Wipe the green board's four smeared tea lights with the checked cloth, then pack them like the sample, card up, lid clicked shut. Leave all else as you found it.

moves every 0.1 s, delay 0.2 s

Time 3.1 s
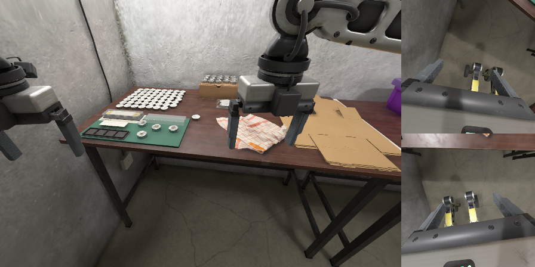C535 R525549316500600500600500509110e592506293 L419552312500600500600500509110e374509256 E495535

hold
R500498500 L500498500
R500493500e500493500 L500493500e500493500
R500486500e500485500 L500486500e500485500
R500479500e500479500 L500479500e500479500
R500475500e499477500 L500475500e500477500
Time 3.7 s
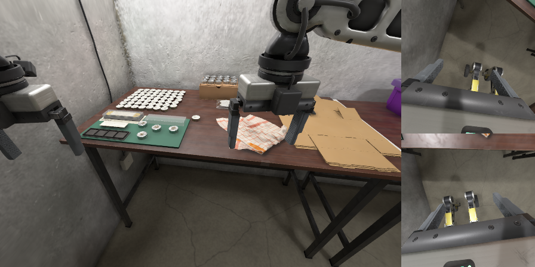C535 R525548316500600500600500509110e592506293 L419552312500600500600500509110e374509256 E495535

R500473500e499476500 L500473500e501477500
R500476500e499478500 L500476500e500478500
R500479500e500479500 L500479500e500479500
R500480500e500480500 L500480500e500479500
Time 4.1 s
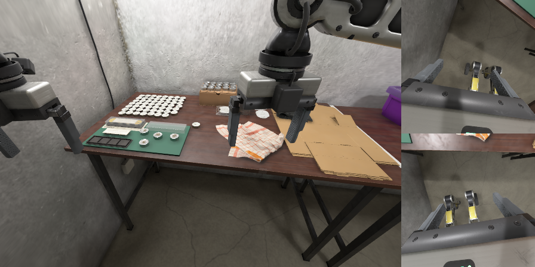C535 R525547316500600500600500509110e592505293 L419550312500600500600500509110e375509256 E495535

R500480500e500480500 L500481500e500480500
R500480500e500480500 L500480500e500480500
R500480500e500480500 L500480500e500480500
R500480500e500480500 L500480500e500480500
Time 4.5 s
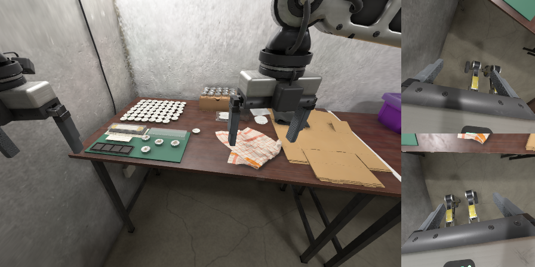C535 R525547316500600500600500509110e592505293 L419551312500600500600500509110e375509256 E495535

R500481500e500480500 L500480500e500480500
R500481500e500480500 L500481500e500480500
R500484500e501482500 L500485500e499482500
R500491500e501486501 L500491500e499486500
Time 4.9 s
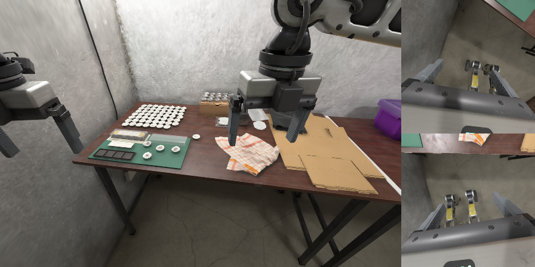C535 R525547316500600500600500509110e592505293 L419551312500600500600500509110e375509256 E495535

hold
R500500500
hold
hold
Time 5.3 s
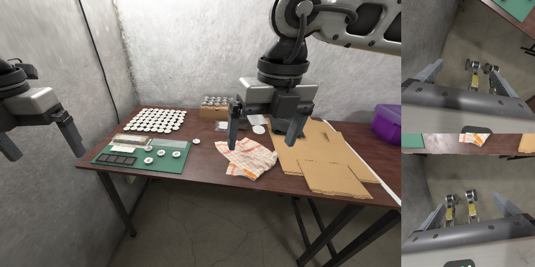C535 R525550316500600500600500509110e592506293 L419553312500600500600500509110e374510256 E495535

hold
R504502501500504500460 L509505503500502500460
R508506502500508500460 L519512506500505500460
R513510503500512500462 L531519509500508500460
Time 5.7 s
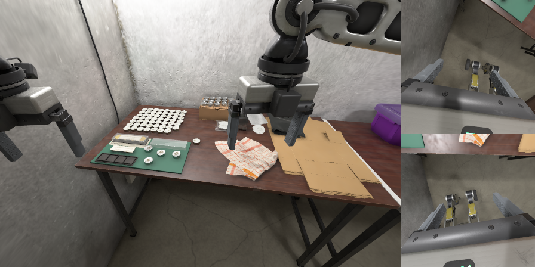C535 R525549316500600500600500509107e592506293 L420553312500600500600500509110e374510256 E495535

R516512504500515500500 L538523512500510500483
R518514504500517500500 L541526513500511500500
R518514504500517500500 L542527513500511500500e524500532
R518513504500518500500 L542527513500510500500e527502532
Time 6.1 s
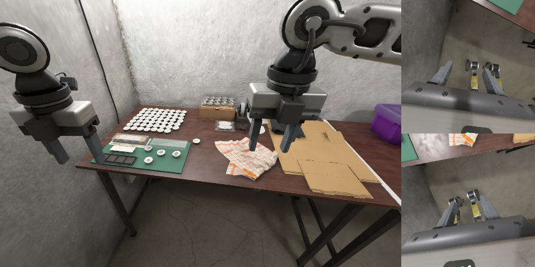C535 R532554317500600500599500486054e598510290 L435563317500600500600500495053e382510269 E495535

R518513504500518500500 L542526513501510500500e529504531
R518514504500517500500 L542526513501511499500e531507530
R517514504500517500500 L542526513500511499500
R517513504500517500500 L542527512500511500500
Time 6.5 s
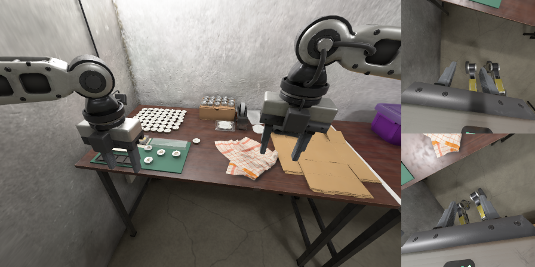C535 R539560319500600500592500461054e603513286 L453574322500600500598500479053e394511282 E495535

R518513504500518500500 L542527513501511500500
R518514504500518500500 L541526512501511500500
R517514504500517500500 L539524512500510499500e535513518
R517513504500517500500 L531519509500508499500
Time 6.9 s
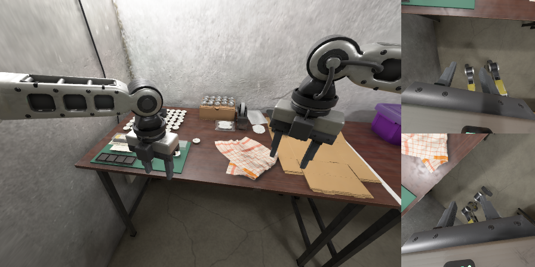C535 R547566321500600500579500438054e608517282 L471586328499600500593501464053e410517294 E495535

R517512503500516500500 L521513507500505500500
R513510502500512500500 L510507503
R508507502500508500500e503499495 L503502501501501500500
R504503501500505499500e501497498
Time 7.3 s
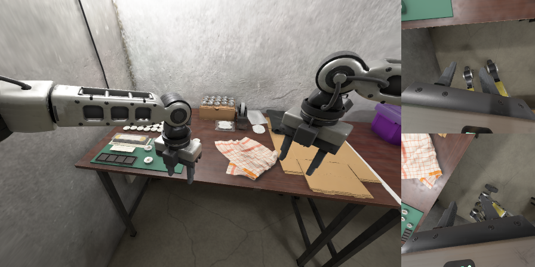C535 R554571322499600500563500422054e611520278 L481592331499600499590500456053e419521298 E495535

hold
hold
hold
B504500497
B515500488
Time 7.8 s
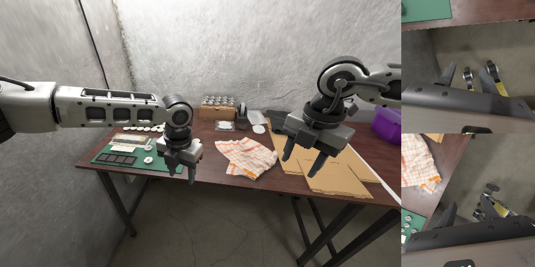C535 R555572323500600500560500420054e611519278 L481592331500600500590501456053e419521298 E495535

B530499476
R501501502 L501501502 B544499465
B554498458
B557498455
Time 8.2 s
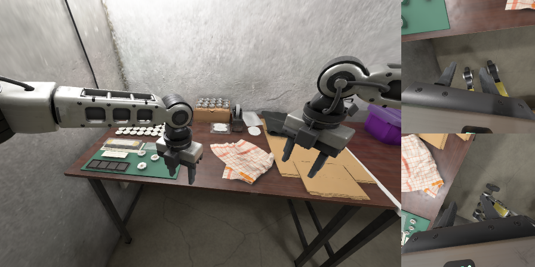C535 R555572323500600500560500420054e611519277 L481592331500600501590501456053e418521295 E495535

B554498456
B546498462
B535499472
B519499485
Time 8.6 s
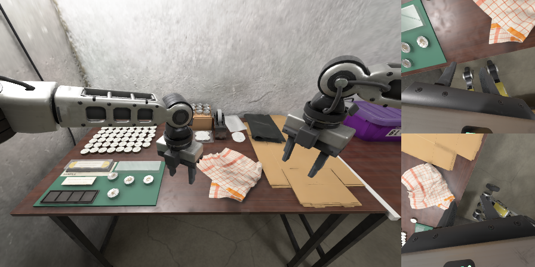C535 R555572322500600500560500420054e611519277 L481592331500600500590500456053e419521297 E495535

R499499499 B507500499
L499499498 B504500516
B509500532
R499501502 B516501547
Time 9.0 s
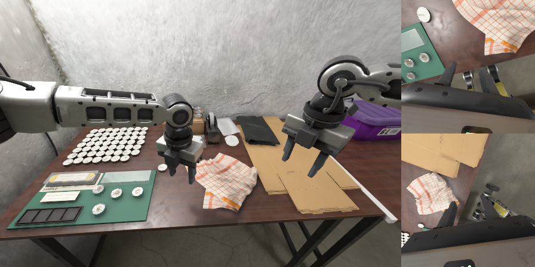C535 R555572323500600500560500420054e611519279 L481592331500600501590501456053e419521298 E495535

R499501502 L499501501 B522501559
R498500501500499500500 B525502567
L499500500 B526501570
B525501568
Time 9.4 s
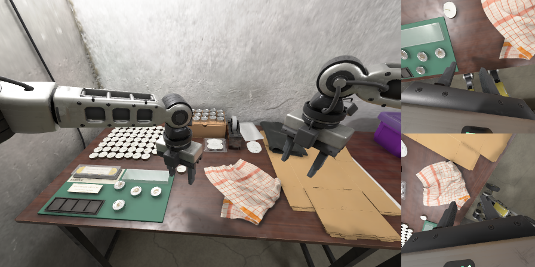C535 R554572323500600500560500420054e612519274 L481592331500600501590501456053e421521298 E495535

B523501563
B519502554
B515501541
R501500499 B509500524
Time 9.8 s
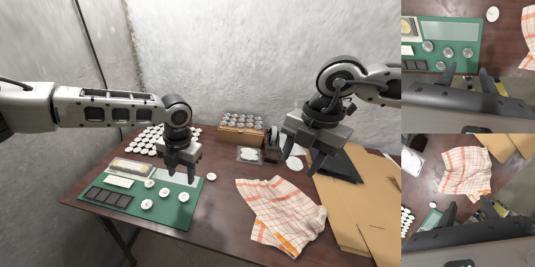C535 R554572323500600500560500420054e611519278 L481592330500600500590500456053e419521297 E495535

L502500500 B503500509
R502500499
hold
hold
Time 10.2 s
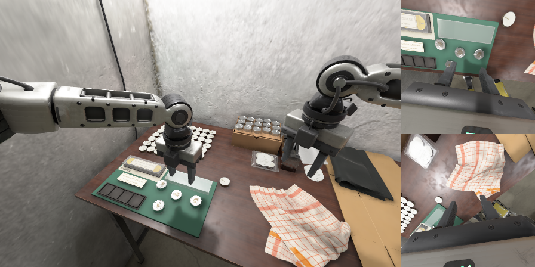C535 R555572323500600500560500420054e611519278 L481592331500600500590500456053e419521298 E495535

R500500500500501500500
hold
hold
hold
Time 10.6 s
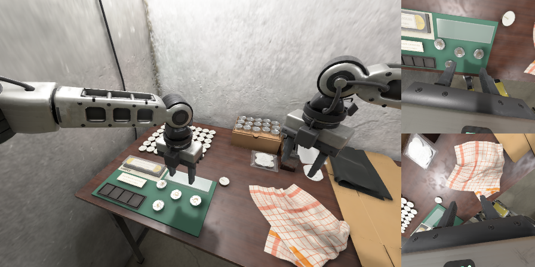C535 R555572323500600500560500420054e611519278 L481592331500600500590500456053e419521298 E495535

E500511
E499532
E498552
E498555
E499540
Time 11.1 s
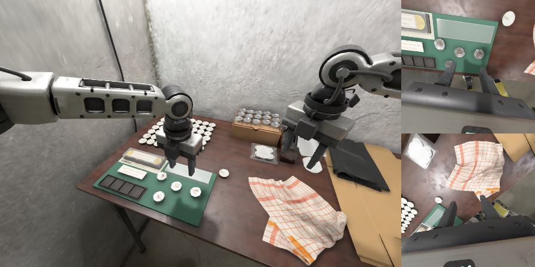C540 R554570324500600500560500420054e611517280 L481590332500600500590500456053e419519299 E495541

hold
hold
hold
hold
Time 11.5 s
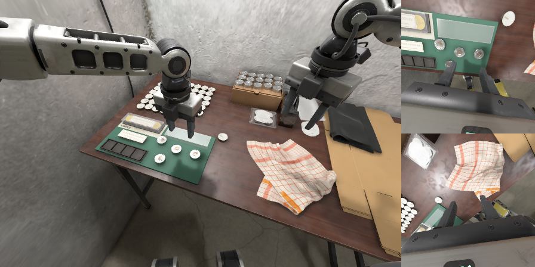C548 R554567326500600500560500420054e611515282 L481588334500600500590500456053e419516300 E494549

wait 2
L505511499
L511523498
L517535498
L520539497
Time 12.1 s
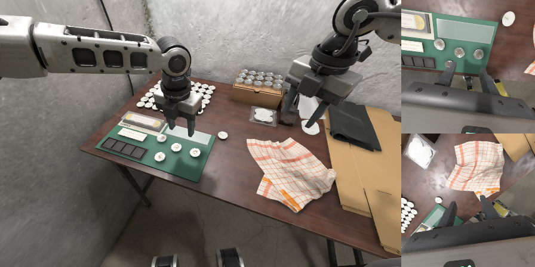C548 R554567326500600500560500420054e611514282 L481589334500600500590500456053e419517301 E494549

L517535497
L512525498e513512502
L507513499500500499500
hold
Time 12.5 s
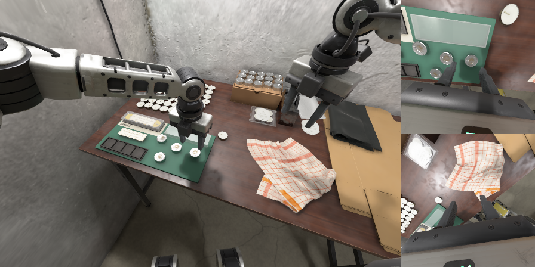C548 R554567326500600500560500420054e611514282 L489605332500600500590500456053e428527303 E494549

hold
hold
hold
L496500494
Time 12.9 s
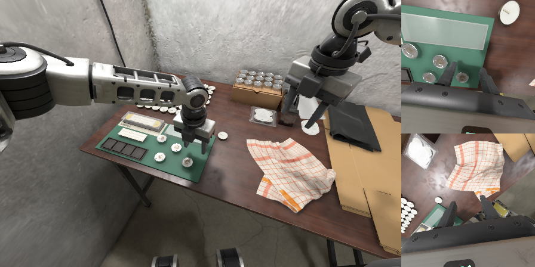C548 R554568326500600500560500420054e611515282 L490608332500600500590500456053e429528303 E494549

L491500487
L487500481
L486500479
L487500481
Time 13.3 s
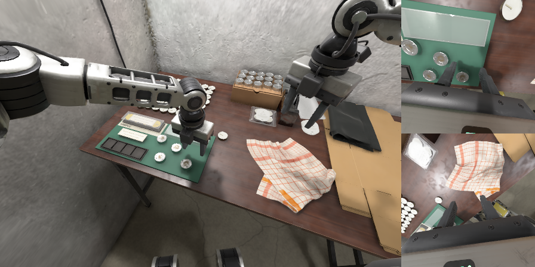C548 R554568326500600500560500420054e611515282 L488608329500600500590500456053e424527303 E494549

L490499486
L495500493
L499500498
hold
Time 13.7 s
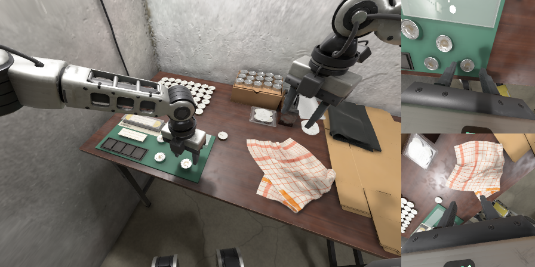C548 R554568326500600500560500420054e611515282 L483608322500600500590500456053e419526301 E494549

hold
L500507500
L500515500
L500519500499500501500e507508502
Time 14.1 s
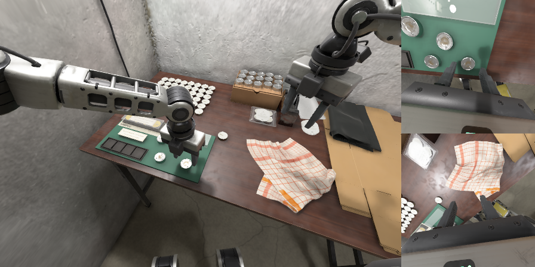C548 R554568326500600500560500420054e611515282 L483609322500600500590500456053e419526301 E494549

L500517500
L500512501
L499507500
L500504500
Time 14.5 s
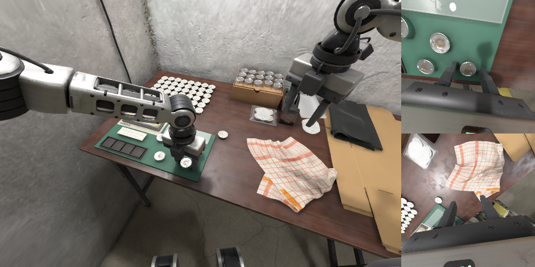C548 R554566326500600500560500420054e611514282 L483614322499600499590500456053e421528302 E494549

hold
L500500500
L500500500500499500480
hold
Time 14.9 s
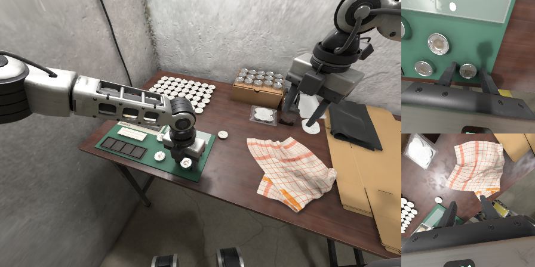C548 R554566326500600500560500420054e611514282 L483615322499600499590500456053e421529302 E494549

L500500500
L500500500500500500496
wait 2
R495502501500500504500 L500488500500501499500
R489504502499500508500 L500477500501501497500
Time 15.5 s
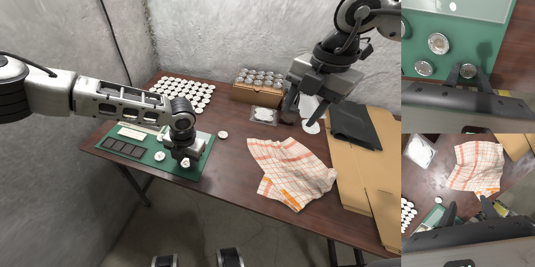C548 R554566326500600500560500420054e611514282 L483615322499600499590500457036e421529302 E494549

R484506502499500512500 L502472502501500492500
R480507503499500516500 L504475504501500486500
R478508503498500518500 L506482505501500483500
R477508503498500518500e503506498 L506489505502500482500e472505490
